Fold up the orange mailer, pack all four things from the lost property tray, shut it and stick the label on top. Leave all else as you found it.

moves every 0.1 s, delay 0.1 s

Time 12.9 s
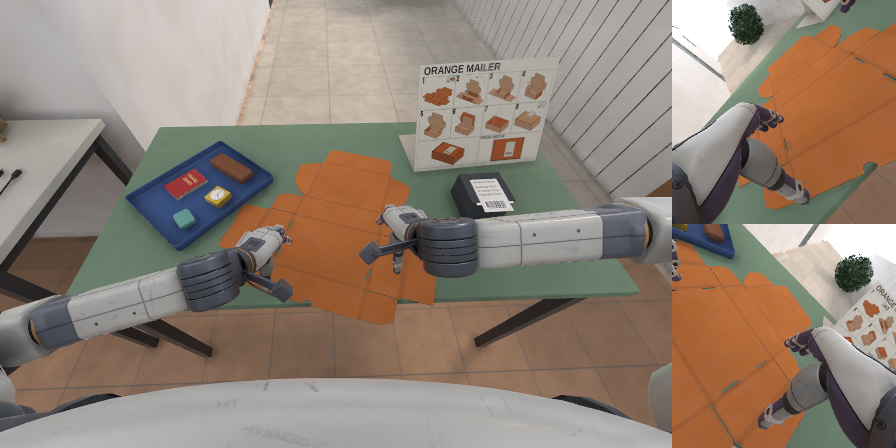C554 R533629324498600509480491598096t515488623i521606624m504606625r487607622l472604602e621567291 L468636320503599514473514405096t515512623i521394624m504394625r487393622l472396602e379596265 E500555

R523527486506498501500
hold
hold
hold
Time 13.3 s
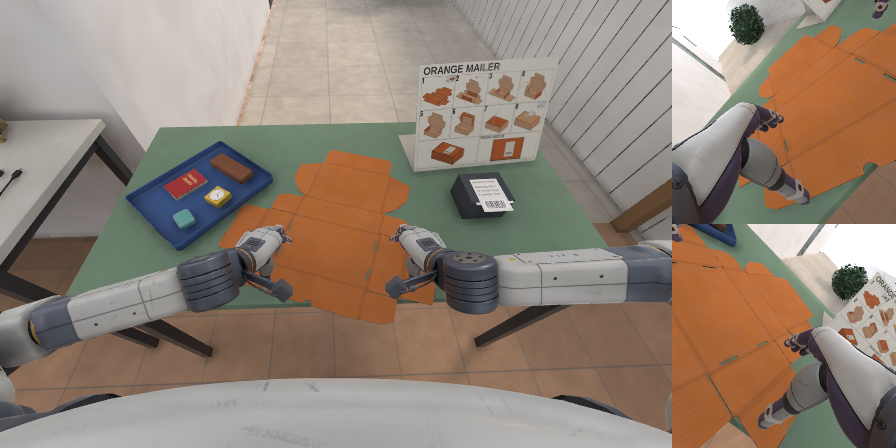C554 R538636321497599514479486597096t515488623i521606624m504606625r487607622l472604602e626571284 L468636320503599514473514405096t515512623i521394624m504394625r487393622l472396602e379596266 E500555

hold
hold
hold
Lt517491502i501493497m500497500
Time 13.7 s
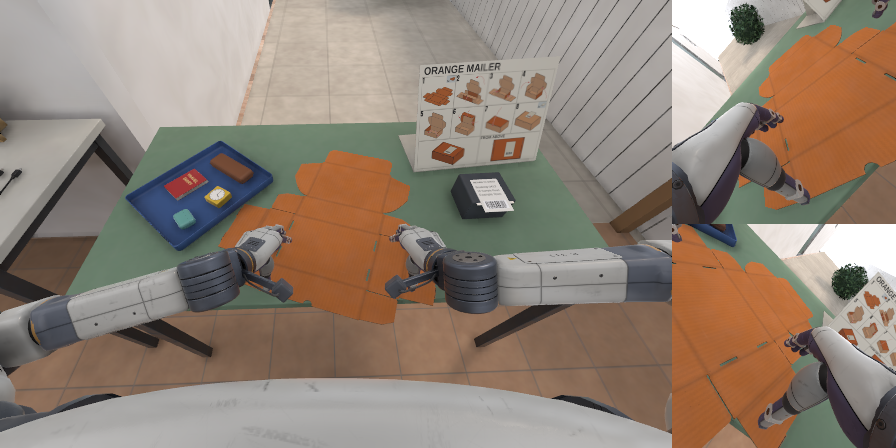C554 R538636321497599514479486597096t515488623i521606624m504606625r487607622l472604602e626570284 L468636320503599514473514405096t515512623i521394624m504394625r487393622l472396602e379596266 E500555

Lt548461497i502480490m500484497r499492498l499498499
Lt558431479i504471482m500471491r498479491l496494496
Lt535414459i505470476m500463482r497474486l492488490
Lt496424456m500472481r496474481l491486488
